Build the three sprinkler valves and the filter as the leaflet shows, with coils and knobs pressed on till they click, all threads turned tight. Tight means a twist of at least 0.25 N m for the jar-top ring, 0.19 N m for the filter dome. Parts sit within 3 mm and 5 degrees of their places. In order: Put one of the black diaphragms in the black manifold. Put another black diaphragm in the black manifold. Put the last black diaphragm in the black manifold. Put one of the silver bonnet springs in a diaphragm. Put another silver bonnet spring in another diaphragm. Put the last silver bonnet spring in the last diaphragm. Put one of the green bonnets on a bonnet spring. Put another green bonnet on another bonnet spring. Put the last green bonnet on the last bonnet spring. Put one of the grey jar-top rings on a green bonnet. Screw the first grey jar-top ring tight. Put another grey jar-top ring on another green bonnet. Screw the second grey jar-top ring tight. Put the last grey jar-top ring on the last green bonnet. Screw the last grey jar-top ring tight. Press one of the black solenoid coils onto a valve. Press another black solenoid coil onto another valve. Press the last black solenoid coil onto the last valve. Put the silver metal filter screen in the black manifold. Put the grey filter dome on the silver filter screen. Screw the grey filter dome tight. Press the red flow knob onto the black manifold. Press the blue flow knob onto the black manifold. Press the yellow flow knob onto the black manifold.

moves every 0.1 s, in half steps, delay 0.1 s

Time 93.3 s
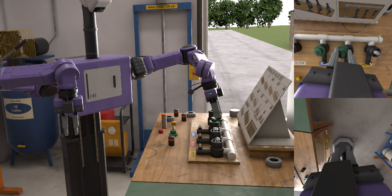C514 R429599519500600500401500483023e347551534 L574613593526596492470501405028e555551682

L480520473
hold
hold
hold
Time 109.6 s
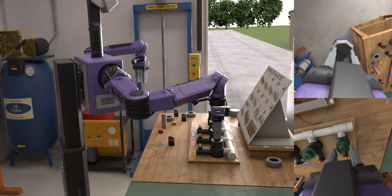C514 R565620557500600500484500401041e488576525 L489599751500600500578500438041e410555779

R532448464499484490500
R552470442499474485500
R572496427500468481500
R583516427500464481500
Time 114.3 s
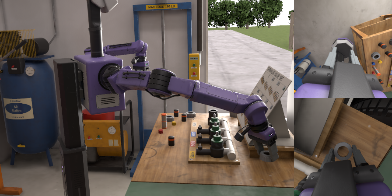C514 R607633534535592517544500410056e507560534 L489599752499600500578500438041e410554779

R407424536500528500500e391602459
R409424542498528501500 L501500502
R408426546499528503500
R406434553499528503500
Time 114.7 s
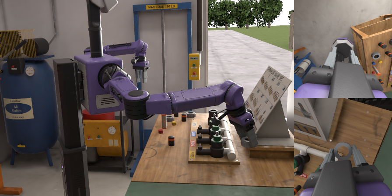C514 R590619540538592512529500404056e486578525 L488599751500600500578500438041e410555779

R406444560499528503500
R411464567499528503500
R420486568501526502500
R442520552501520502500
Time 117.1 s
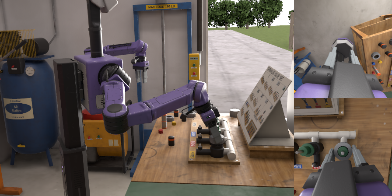C514 R566624558539592500501500400056e469588524 L489599751500600500578500438041e410555779

R498504501
hold
hold
R500500500
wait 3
R500500500500500500511
hold
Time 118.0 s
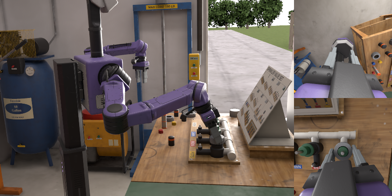C514 R566624558539592500501500400059e469588524 L488599751500600500578500438041e410555779

hold
hold
R500500500499500504500
R496502501500500517500
R496504501500500532500
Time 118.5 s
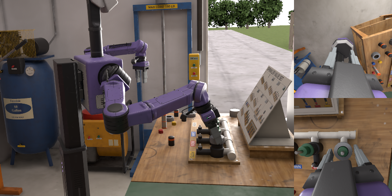C514 R566624558538593500501500400067e469588524 L488599751500600500578500438041e410555779

R496504501499500540500
R500504500500500544500
R500506500500500544500
R500506500500500538500
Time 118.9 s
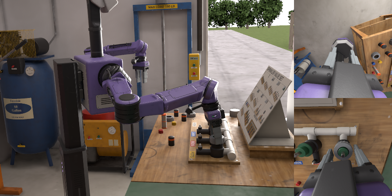C514 R565625558514599500501500400067e479579523 L489599751500600500578500438041e410555779

R500504500498500526500
hold
R500500500
hold
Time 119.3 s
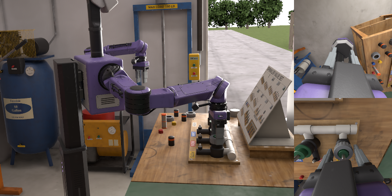C514 R566626558499600500501500400067e489572525 L489599751500600500578500438041e410555779

hold
hold
R500500500502492499500
R500500500502456499500
R500500500500414500500
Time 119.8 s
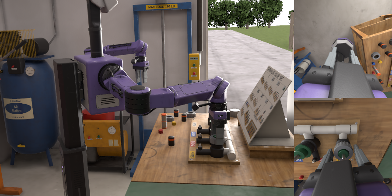C514 R566626558499600500502500400067e489572525 L489599751500600500578500438041e410555779

R500500500499384498500
R500500500500374500500
R500500500500372500500
R500498500500372500500
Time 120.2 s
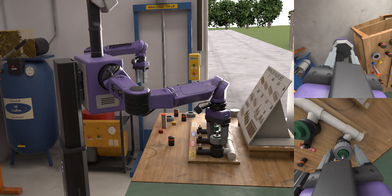C514 R566626558500600500559500419067e488573525 L489599751500600500578500438041e410555779

R500498500500372500500
R498500501500372500500
R500500500500372500500
R500500500500372500500
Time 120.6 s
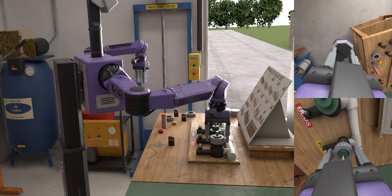C514 R566626558500600500599500486067e489573525 L488599751500600500578500438041e410555779

R500498500500372500500
R500498500500372500500e498512501
R500500500502372499500
R500500500502372499500
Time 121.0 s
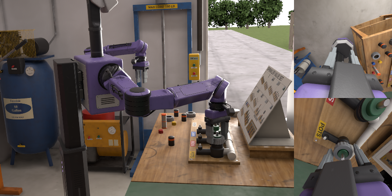C514 R566626558500600500580500560067e489574525 L489599751500600500578500438041e410555779

R500500500500372500500
R500498500500374500500
R500498500500390500500
R500498500500412500500
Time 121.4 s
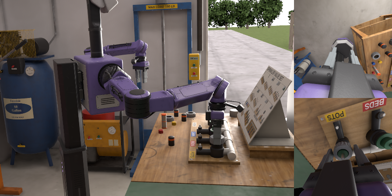C514 R566626558500600500513500599067e489576525 L489599751500600500578500438041e410555779

R500500500500438500500
R500500500500458500500
R500500500500478500500
hold
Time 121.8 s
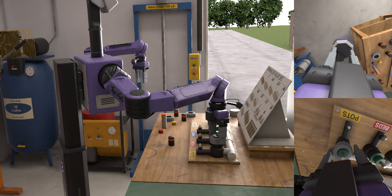C514 R566626558500600500468500595067e489576525 L489599751500600500578500438041e410555779

hold
R500500500500500500460
R500500500500500500460
R500500500500500500460
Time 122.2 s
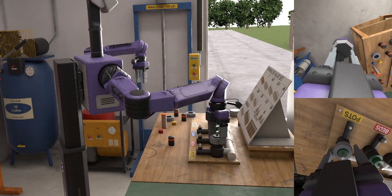C514 R566626558500600500464500593065e489576525 L489599751500600500578500438041e410555779

R498500501500500500490
R498500501500508500490
R498500501500544500490
R498500501500586500500
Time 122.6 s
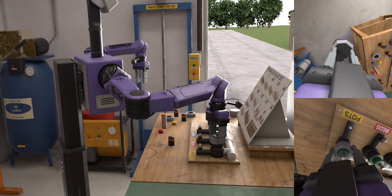C514 R566626558500600499467500594056e489576525 L489599751500600500578500438041e410555779

R498500501500616500500
R498500501500626500500
R498500501500628500500
R499500503500628500500
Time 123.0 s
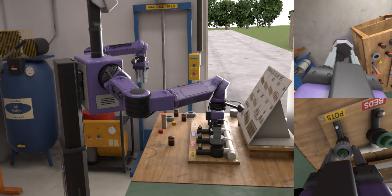C514 R566626557500600500534500594056e489575525 L489599751500600500578500438041e410555779

R499500503500630500500
R499500503500630500500
R499500503500630500500
R499500503500628500500
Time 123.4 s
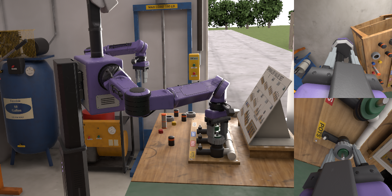C514 R566626557500600500591500542056e488574525 L489599751500600500578500438041e410555779

R499500503500628500500
R499500503500628500500
R499500503500628500500
R501500502498628501500
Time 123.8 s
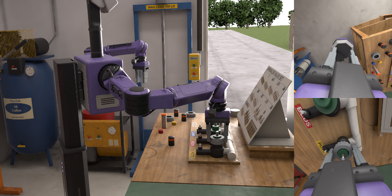C514 R566626557500600500594500465056e488573525 L489599751500600500578500438041e410555779

R501500502498628501500
R501500502500630500500
R501500502500630500500
R501500502500628500500
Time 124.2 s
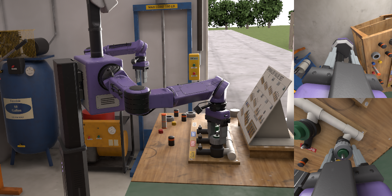C514 R565626558500600500540500408056e488572524 L488599751500600500578500438041e410555779

R501500502500628500500
R501500502498628501500
R500500500498628501500
R500500500498628501500
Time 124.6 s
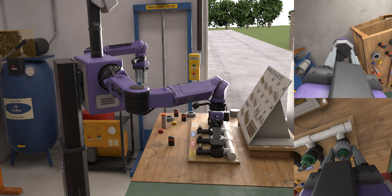C514 R565626558500600500463500407056e488571524 L488599751500600500578500438041e410555779

R500500500498628501500
R500500500498620501500
R500500500498584501500
hold
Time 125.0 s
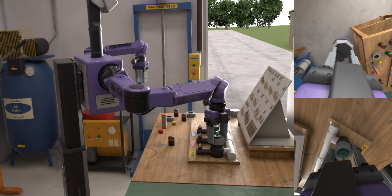C514 R566626558500600500409500458056e488571524 L488599751500600500578500438041e410555779

hold
hold
R500500500
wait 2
R500500500501500502511
hold
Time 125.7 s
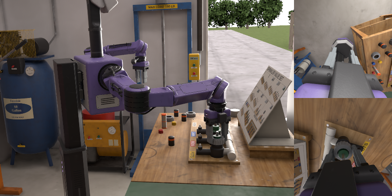C514 R566626558500600500405500467056e488571524 L488599751500600500578500438041e410555779

hold
hold
R500500500500478500500
R500500500500434500500
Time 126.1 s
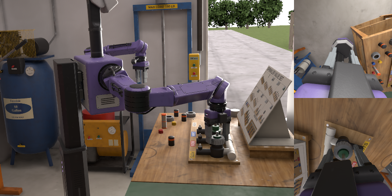C514 R566626558500600500405500468067e489571524 L489599751500600500578500438041e410555779

R500500500500396500500
R500500500500376500500
R500500500500372500500
R500500500500370500500e496514501
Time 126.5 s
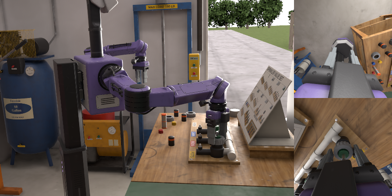C514 R566626558500600500434500425067e489571524 L489599751500600500578500438041e410555779

R500500500500370500500
R500498500502370499500
R498500501500370500500
R498500501500370500500
